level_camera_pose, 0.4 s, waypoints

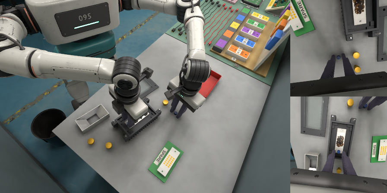R -22 548 251, 0 100 0, 65 0 -76, 25. L 173 599 319, 0 100 0, -65 0 76, 25. Base. Camera 613, 6 84 55, 100 -7 0
R494637313500600500565500424025 L543650330500600500435500576025 B500500500

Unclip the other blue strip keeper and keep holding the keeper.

hold
